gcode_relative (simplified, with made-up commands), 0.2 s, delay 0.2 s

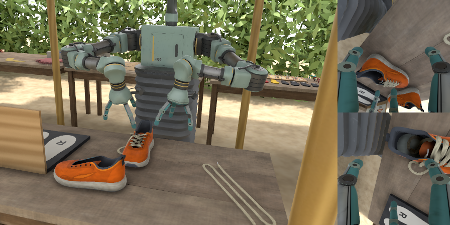R 416 -105 135, -37 1 -93, 91 -21 -37, 142, tips 0 -82 147, 71 41 147, -71 41 147. L 401 107 128, 4 -16 -99, 21 97 -15, 142, tips 0 82 146, 71 -41 147, -71 -41 146. Base. Camera 1478 313 535, -93 -19 -32, -22 97 5

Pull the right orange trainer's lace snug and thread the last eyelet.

T1 G91 G1 X-12.1 Y17.8 Z-0.3 A-0.6 B-2.7 C15.9 S142.1
T2 G91 G1 X32.2 Y-20.0 Z-0.6 A-1.9 B0.4 C1.0 S142.1
